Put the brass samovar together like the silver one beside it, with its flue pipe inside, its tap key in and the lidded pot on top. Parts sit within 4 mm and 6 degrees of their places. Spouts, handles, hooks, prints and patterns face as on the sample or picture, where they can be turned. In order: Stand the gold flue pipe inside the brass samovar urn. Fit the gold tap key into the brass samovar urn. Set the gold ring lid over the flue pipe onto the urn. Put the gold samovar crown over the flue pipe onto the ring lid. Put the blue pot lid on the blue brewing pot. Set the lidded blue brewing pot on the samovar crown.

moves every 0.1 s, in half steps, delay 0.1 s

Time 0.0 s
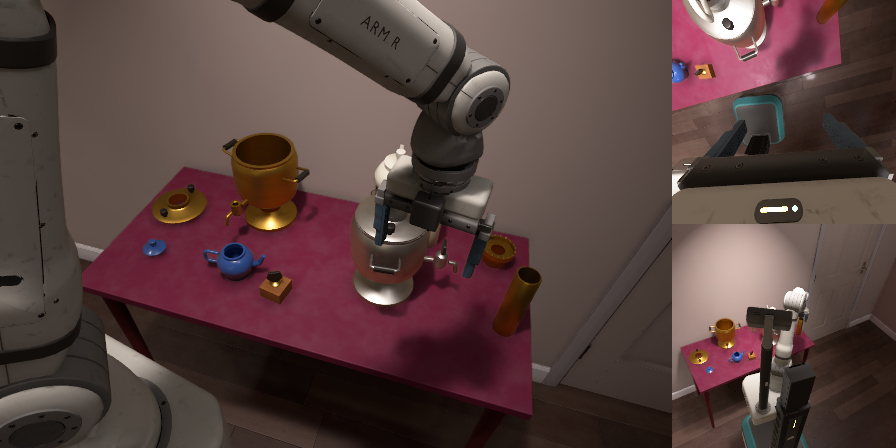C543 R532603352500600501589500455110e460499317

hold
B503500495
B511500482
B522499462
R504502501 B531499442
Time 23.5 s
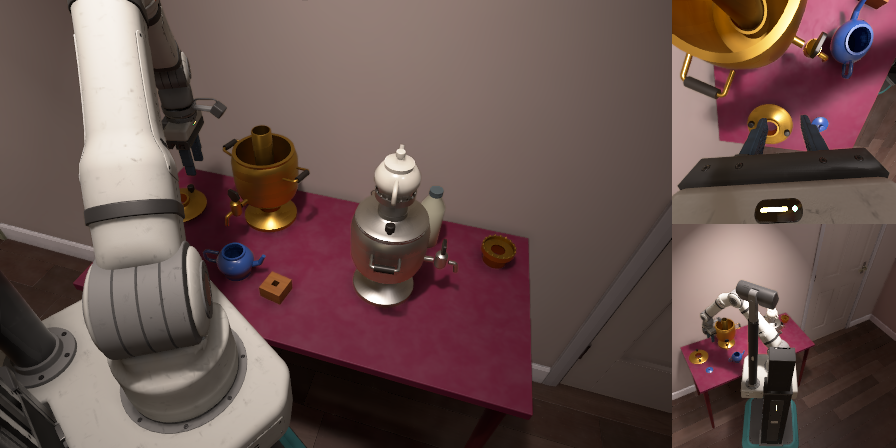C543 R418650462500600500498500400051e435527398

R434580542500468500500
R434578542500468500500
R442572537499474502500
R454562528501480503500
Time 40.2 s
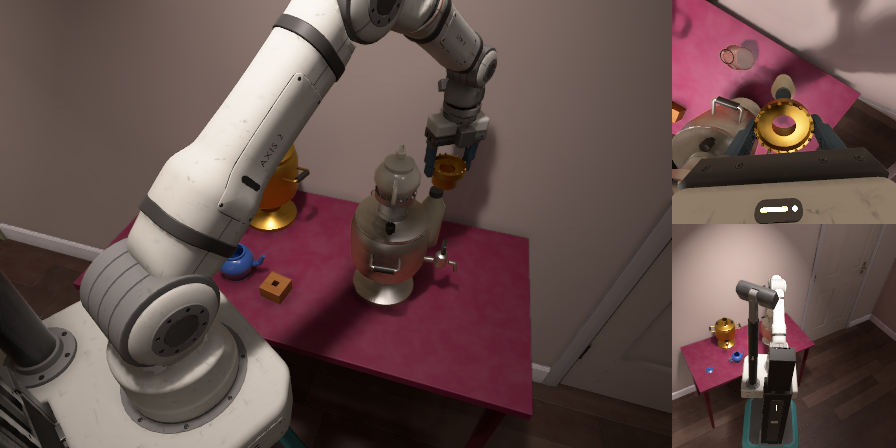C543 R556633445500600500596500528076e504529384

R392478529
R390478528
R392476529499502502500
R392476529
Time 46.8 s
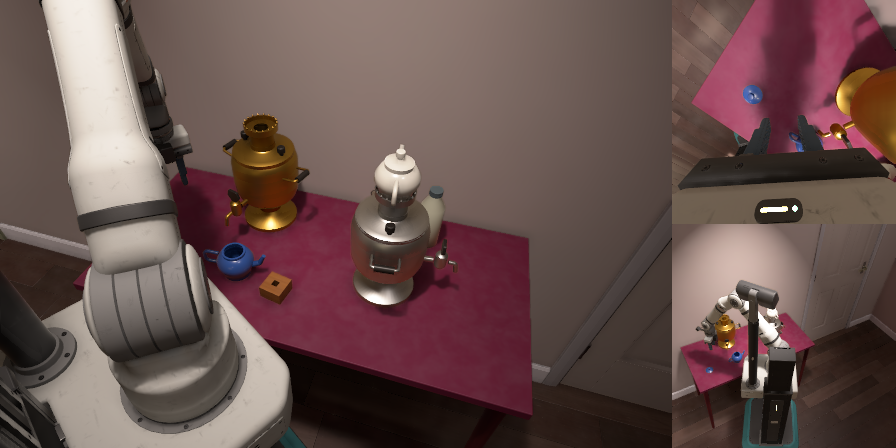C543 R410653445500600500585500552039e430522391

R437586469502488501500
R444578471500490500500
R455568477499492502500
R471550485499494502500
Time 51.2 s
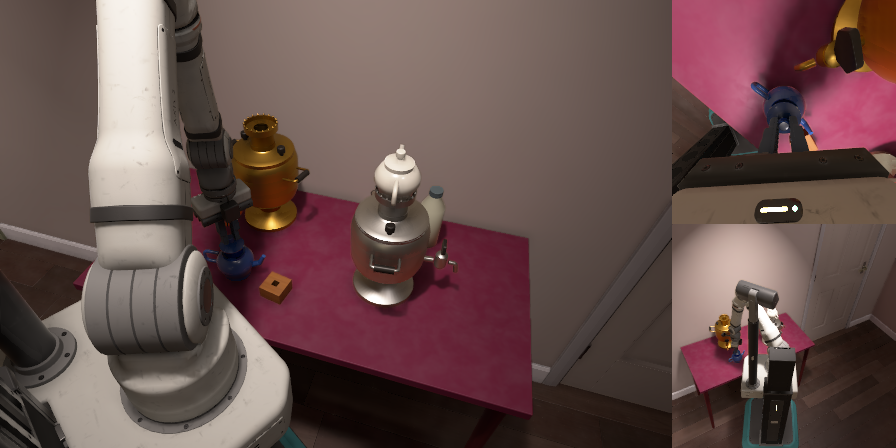C543 R446668421501600499579500562015e448521394

R500502500
R498504499
R498508499
R500512500
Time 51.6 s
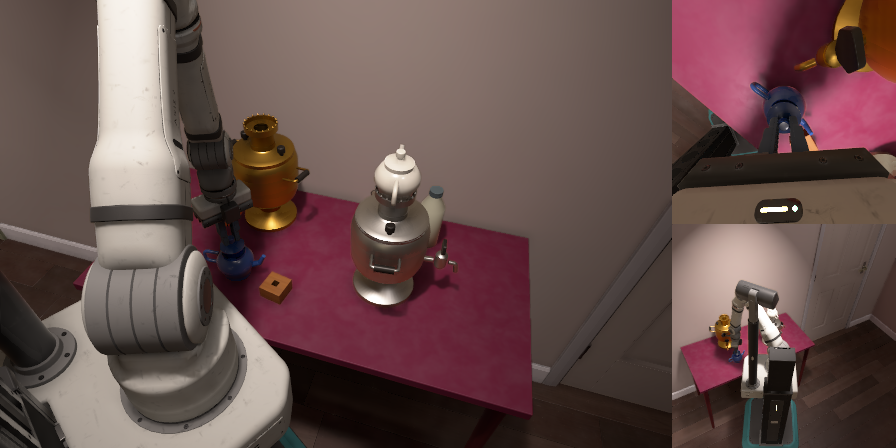C543 R446669421501600499579500562015e448521395

R500514500
R500516500
R501514498
R501510498
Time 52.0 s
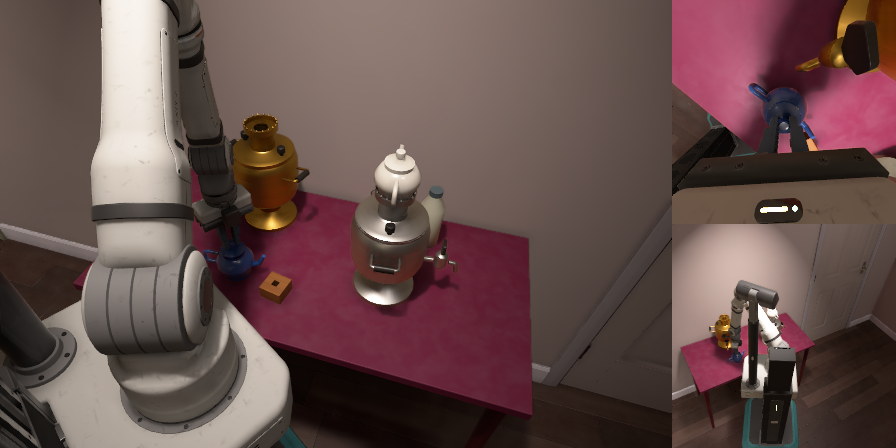C543 R446672421501600499579500562015e448524397

R500506500
hold
hold
R500502500500500500540
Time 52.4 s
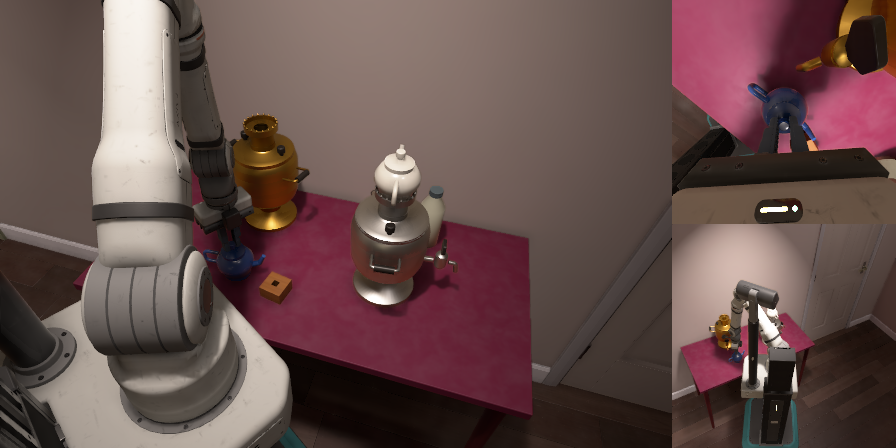C543 R446672421500600499579500562015e448524398

R500500500500500500540
R500500500500500500540
R500500500500500500540
R500500500500500500540
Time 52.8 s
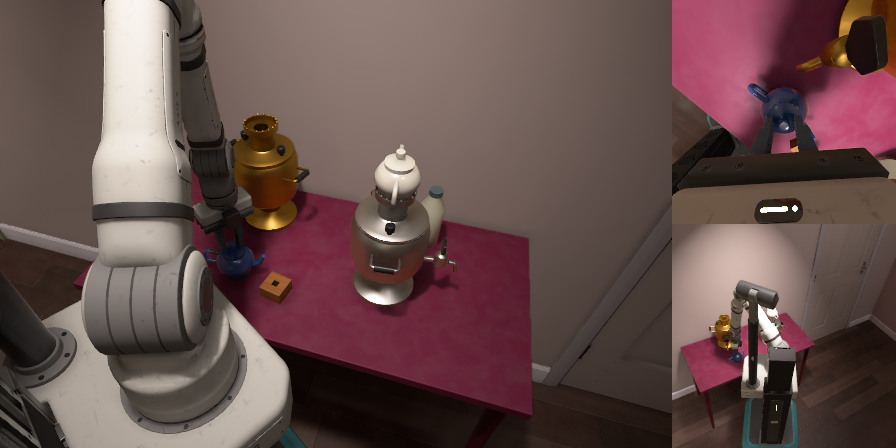C543 R446673421500600499579500562038e448524398

R500500500500500500540
R500498500500500500540
R500498500500500500540
R500500500500500500540
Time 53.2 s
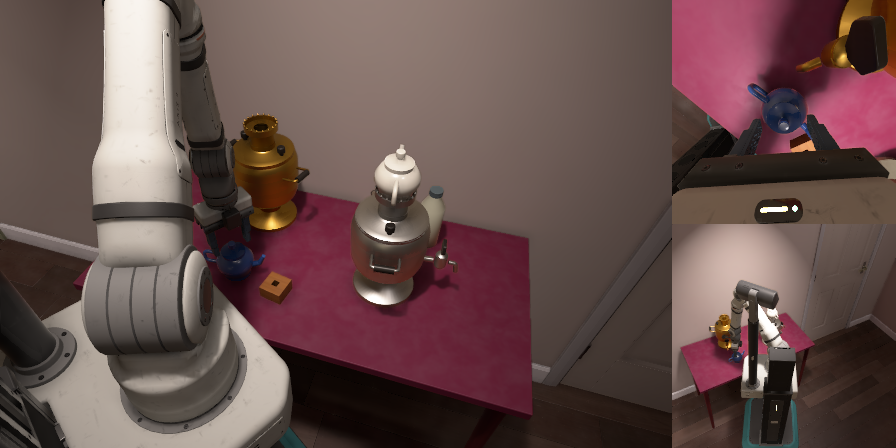C543 R446672421500600499579500562069e448524398

R500500500500500500533
hold
hold
hold
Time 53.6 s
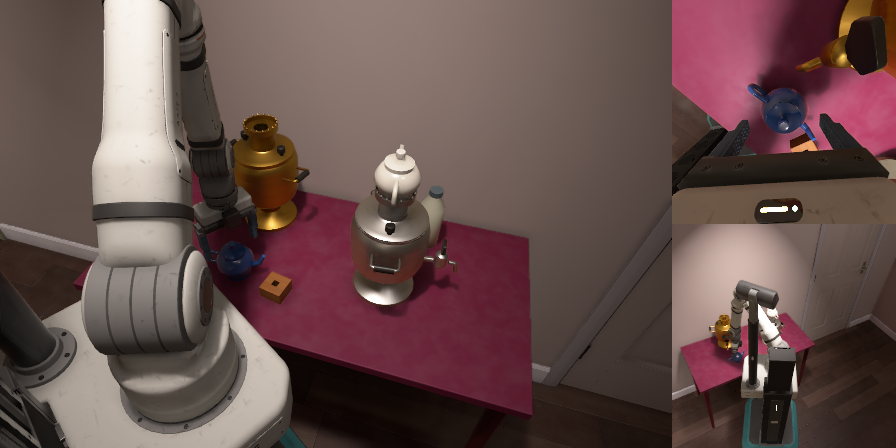C543 R446672421500600499579500562107e448524398

hold
R500500500
R500502500500496500500
R500502500500490500500
R500502500500482500500
R500504500500474500500
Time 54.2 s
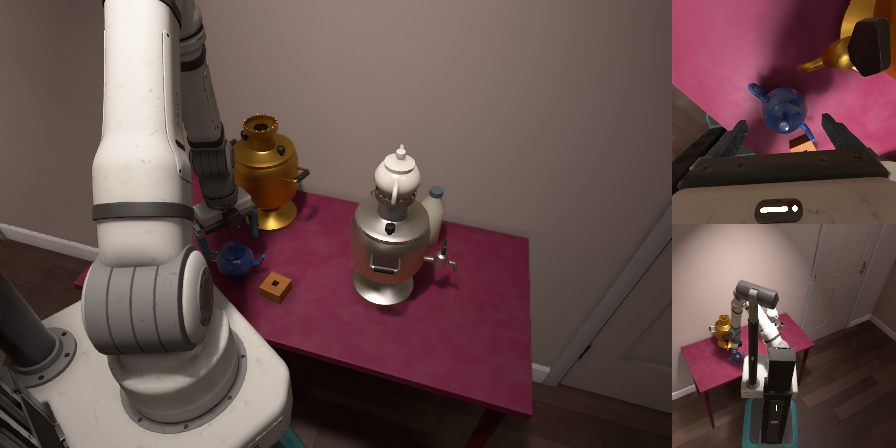C543 R446673421500600499577500564107e448524398

R500514500500472500500
R500524500500474500500
R501540498500484500500
R500550500502492501500
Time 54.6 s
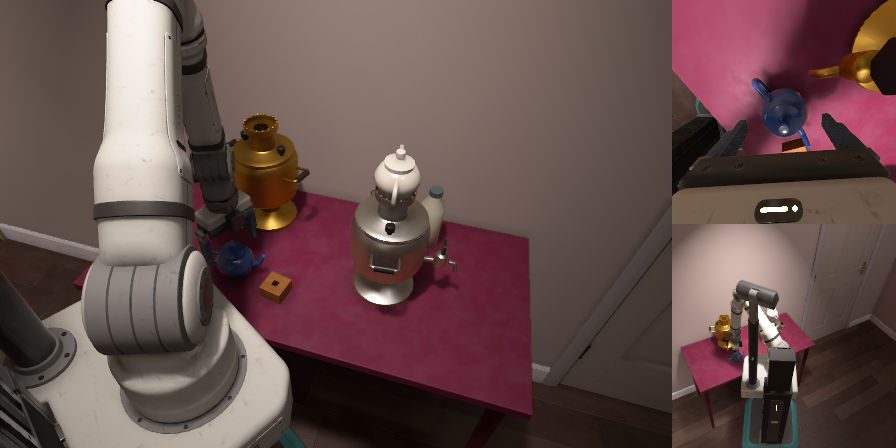C543 R446676421500600499562500578107e447529402

R500550500
R500538500500498500466
R501524498
R500512500
